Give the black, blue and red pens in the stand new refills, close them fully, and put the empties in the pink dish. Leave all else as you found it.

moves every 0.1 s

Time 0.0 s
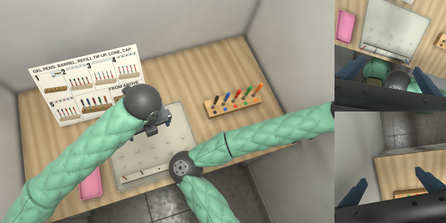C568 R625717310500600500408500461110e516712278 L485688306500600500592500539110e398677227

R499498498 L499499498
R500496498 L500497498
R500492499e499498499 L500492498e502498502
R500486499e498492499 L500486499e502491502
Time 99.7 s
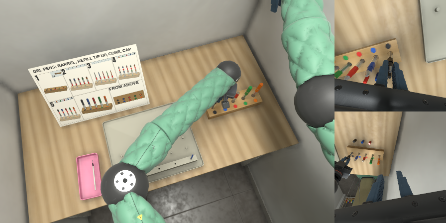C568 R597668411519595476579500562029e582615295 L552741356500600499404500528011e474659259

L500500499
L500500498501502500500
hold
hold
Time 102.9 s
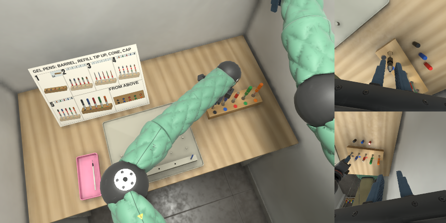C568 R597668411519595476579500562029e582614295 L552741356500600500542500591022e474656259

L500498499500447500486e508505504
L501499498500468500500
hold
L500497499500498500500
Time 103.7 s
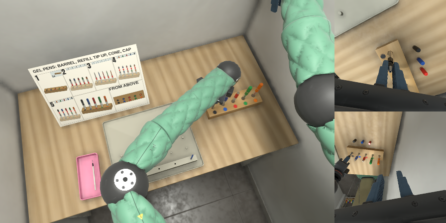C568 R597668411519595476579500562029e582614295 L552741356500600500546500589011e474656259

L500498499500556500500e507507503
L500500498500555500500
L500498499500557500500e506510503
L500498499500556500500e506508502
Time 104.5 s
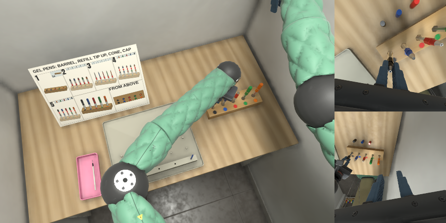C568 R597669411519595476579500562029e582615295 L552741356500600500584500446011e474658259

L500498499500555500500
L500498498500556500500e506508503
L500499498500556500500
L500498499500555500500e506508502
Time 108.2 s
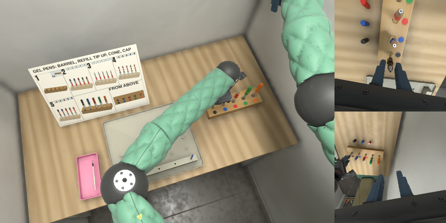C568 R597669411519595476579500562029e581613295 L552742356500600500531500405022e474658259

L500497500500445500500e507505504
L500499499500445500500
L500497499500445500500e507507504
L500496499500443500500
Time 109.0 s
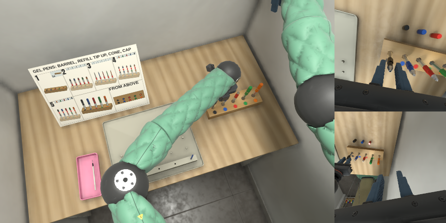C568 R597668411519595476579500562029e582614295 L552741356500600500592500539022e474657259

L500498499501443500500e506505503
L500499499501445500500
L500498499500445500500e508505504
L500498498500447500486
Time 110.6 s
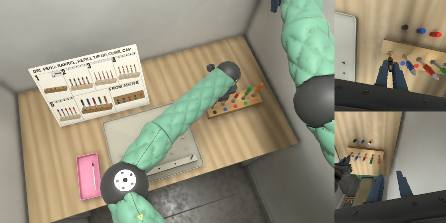C568 R597669411519595475579500562029e582615295 L552741356500600500599500516011e474658259

L500498499500556500500e507508503
L500499499500556500500
L500499499501555500500e507508504
Re516516514 L500499498501556500500
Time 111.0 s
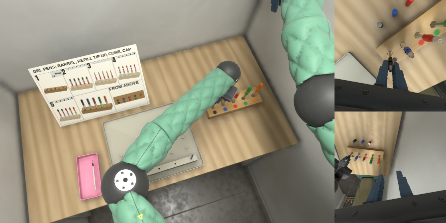C568 R597668411519595476579500562029e582615295 L552741356500600500578500438012e474658259

L500498499500557500500
L500499499500556500500
L500500498500556500500e506509502
L499499498500556500500
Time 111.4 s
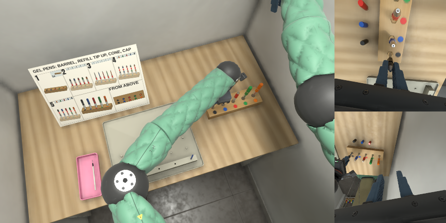C568 R597669411519595476579500562029e582614295 L552742356500600500506500400011e474659259

L500499499500555500500e507506503
L500499499501556500500
L500498499500557500500e506507502
L500498498500556500500
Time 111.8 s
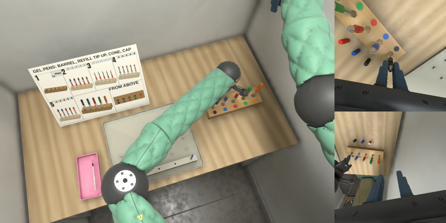C568 R597668411519595476579500562029e582614295 L552742356500600500431500428011e474659259

L500499498500557500500e506506502
L500499498501556500500
L500498499500556500500e506507502
L499499499500551500500
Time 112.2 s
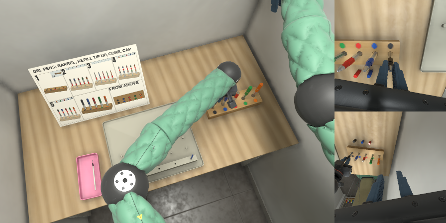C568 R597668411519595476579500562029e582614295 L552742356499600500400499504011e474659259

L500499499500532500500
L500498499500512500500
hold
hold
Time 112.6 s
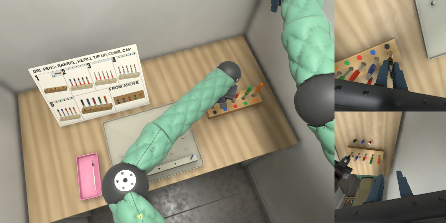C568 R597668411519595476579500562029e582614295 L552742356499600500405500533011e474660259

hold
L500498499500500499514
L500498499500500499511
hold
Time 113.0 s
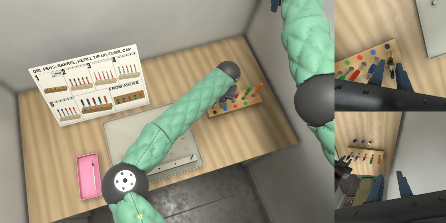C568 R597668411519595476579500562029e582614295 L552742356500600499405500532025e474660259

hold
L499499498501496500500e506503503
L499499498501477500500e507504505
L500498498500456500500
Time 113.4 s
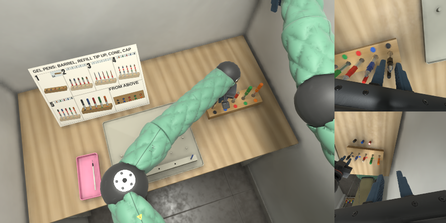C568 R597669411519595476579500562029e582614295 L552742356500600500400500510022e474659259

L500499498500445500500e507508503
L499497499500444500500
L500499498500445500500e507506503
L500500498500444500500
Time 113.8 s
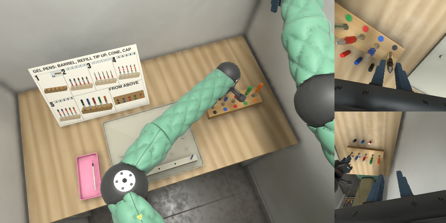C568 R597669411519595476579500562029e582614295 L552742356500600500426500433022e474659259

L500497500500445500500e507505503
L500498499500444500500
L500498498500443500500e507505503
L500499498500444500500
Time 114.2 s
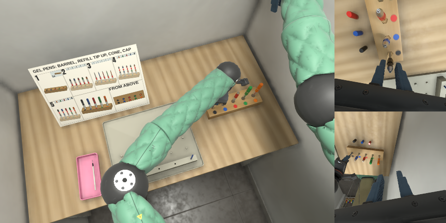C568 R597668411519595476579500562029e582614295 L552742356500600500500500400022e474659259

L500498499500444500500e507505503
L500499498500445500500
L500497499500444500500e507505503
L500498499500445499500
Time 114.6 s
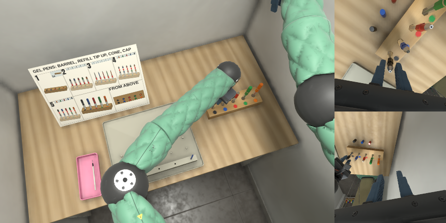C568 R597668411519595476579500562029e582614295 L552741356500600500574500433022e474658259

L500498499500444500500e507505503
L499499498500444500500
L500497499500444500500e507504503
L500498499500445500500
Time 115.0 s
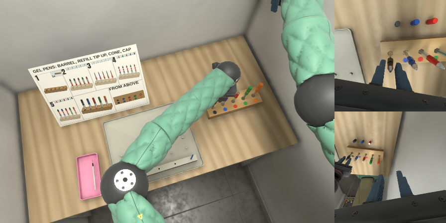C568 R597668411519595476579500562029e582614295 L552741356500600500600500509022e474658259

L500498499500444500500e507505503
L500500498500443500500
L500498499501444500500e506507503
L500498499501445500500e507506504
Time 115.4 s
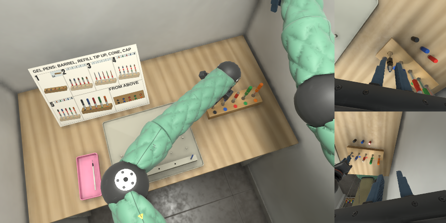C568 R597668411519595476579500562029e582614295 L552742356500600500560500580022e474657259

L500498498500444500500e507504503
L500498498500449499486
L500497499500467500500
L499500498500488500500
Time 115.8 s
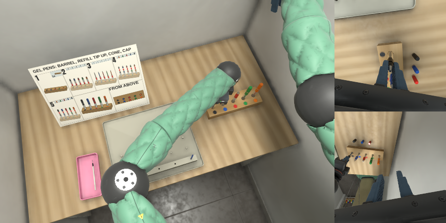C568 R597668411519595476579500562029e582614295 L552742356500600500504500600011e474657259

hold
L500499499500504500500
L500499499500524500497e507505503
L500499498500544500500
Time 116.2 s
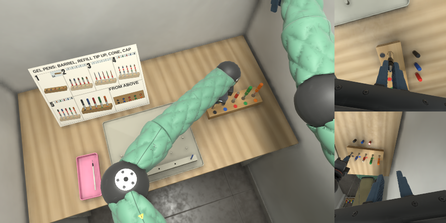C568 R597668411519595476579500562029e582614295 L552742356500600500527500596011e474657259

L500499498500555500500e506510503
L500499499500556500500e506508502
L500499499500556500500
L500499499500556500500e506507502
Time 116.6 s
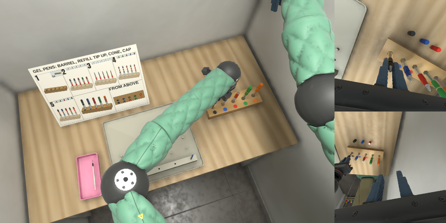C568 R597668411519595476579500562029e582614295 L552742356500600500589500545011e474657259

L500500498500555500500
L500499499500556500500e507510503
L500499499500556500500
L500499499500556500500e506507502
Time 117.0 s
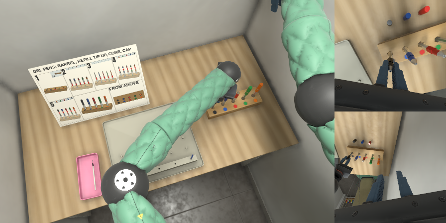C568 R597668411519595476579500562029e582614295 L552742356500600500594500465011e474658259

L500499498500556500500
L500499499500556500500e506508502
L500499499500555500500
L500499499500555500500e506508502
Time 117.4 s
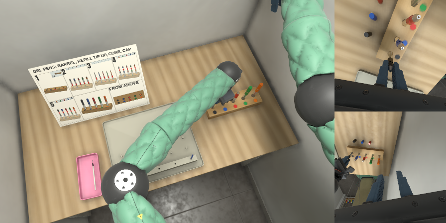C568 R597668411519595476579500562029e582614295 L552742356500600500536500407011e474659259

L500499498500555500500
L500499499500556500500e506507502
L500499499500556500500
L500499499500555500500e506507502
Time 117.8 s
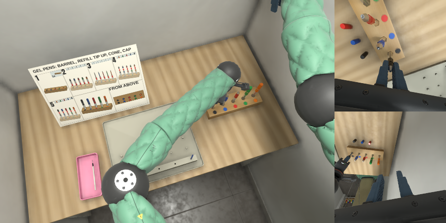C568 R597668411519595476579500562029e582614295 L552742356500600500456500410011e474659259

L500499498500556499500
L500499498500556499500e505507502
L500499499500556500500
L500499499500556500500e507507503
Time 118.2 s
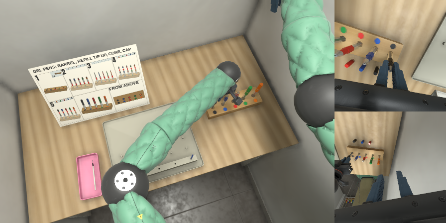C568 R597668411519595476579500562029e582614295 L552742356500600499404500472011e474659259

L500499498500556500500
L500499498500552500500e506508502
L500499499500533500500
hold
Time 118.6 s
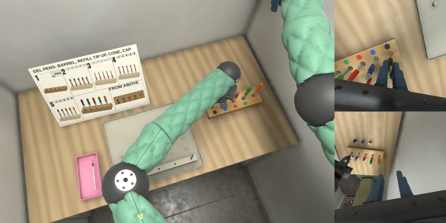C568 R597668411519595476579500562029e582613295 L552742356499600499405500532011e474659259

hold
hold
L500498499501501500513
hold
L500498499500500499500
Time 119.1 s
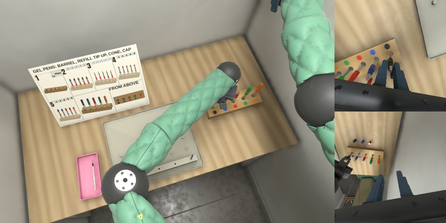C568 R597668411519595476579500562029e582614295 L552742356499600500405499532024e474659259

hold
L499497498500500500500
L500492498
L500484498
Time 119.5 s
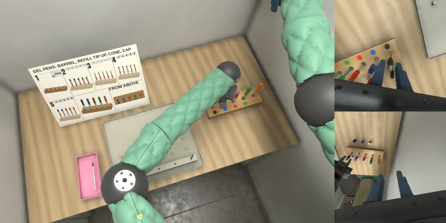C568 R597668411519595476579500562029e582614295 L552741356500600500405500532024e474659259

L500477499
L501472499500500500505
L505474500500499500500e510493506
L511478502500498500500e515494508
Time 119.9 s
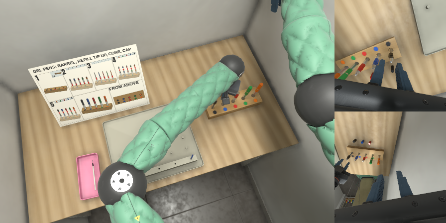C568 R597668411519595476579500562029e582614295 L553731356500600500405500532029e474654259

L519486505500496500497e522499511
L525494507500495500500
L523501506500496500500
L516503504500497500500
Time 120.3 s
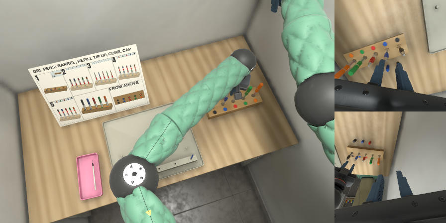C568 R597669411519595476579500562029e581613295 L562728359500600499404500526026e481653263

L507502501
hold
L500498498
hold
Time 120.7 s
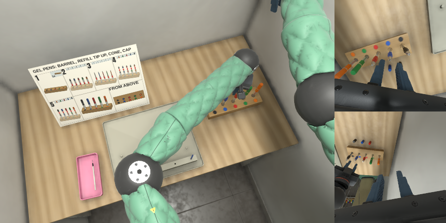C568 R597668411519595476579500562029e581613295 L564729360500600499403500525026e483653263

hold
hold
L500505499
L499512499
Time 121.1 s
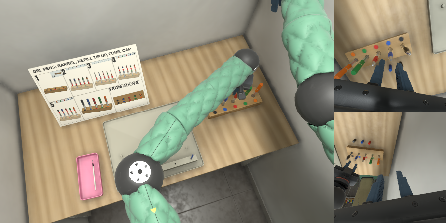C568 R597668411519595476579500562029e581613295 L564730360500600500403500525026e483654264

L499519498
L499523498
L500520498
L499515499501500500474
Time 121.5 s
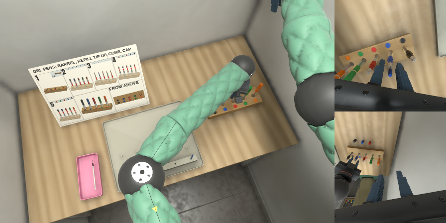C568 R597668411519595476579500562029e581613295 L564739360500600499403500525026e484660264

L499508498e508509503
L499501498
hold
hold
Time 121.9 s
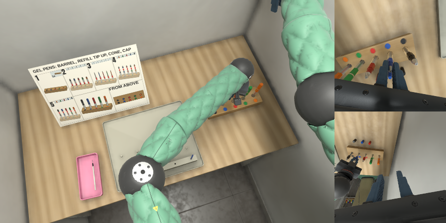C568 R597668411519595476579500562029e581612295 L564742360500600500403500525011e484660264

hold
L500499499500496500500
L500498499500477500500
L500498499500456500500e508507503
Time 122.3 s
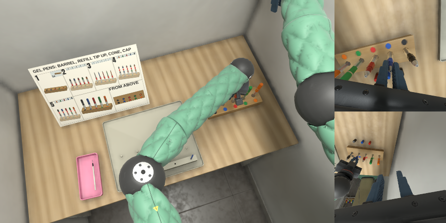C568 R597668411519595476579500562029e581613295 L564742360500600500401500511011e484661264

L500498499500446500500
L500498498500444500500e508506503
L500498498500443500500
L500498498500444500500
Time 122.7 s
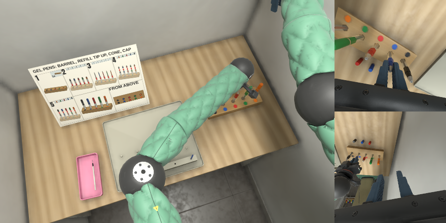C568 R597668411519595476579500562029e581613295 L564742360500600500424499435011e484660264

L500498498500444500500e507508502
L500498499500444500500
L500498499500444500500e508507502
L500498498501443499500
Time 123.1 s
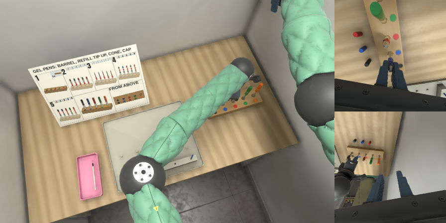C568 R597668411519595476579500562029e581613295 L564742360499600499497499400011e485661264

L500498498501445499500e505506502
L499498499500445500500
L500497499500443500500e508506503
L500498499500444499500
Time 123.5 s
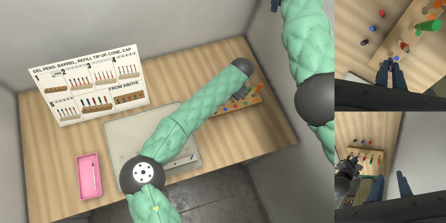C568 R597668411519595476579500562029e581613295 L564742360499600500572500431011e484661264

L500498499501445499500e506507502
L500498499501444500500
L500498499500444500500e507506502
L500498499500444500500
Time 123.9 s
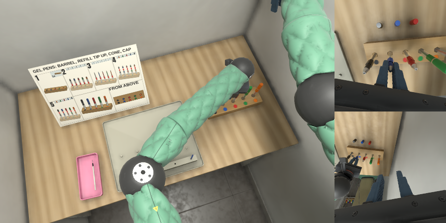C568 R597668411519595476579500562029e581613295 L564742360500600499600500507011e484661264

L499498499501445500500e506506502
L499498499501445500500
L499498498501444500500
L500498498501445500500e507509502
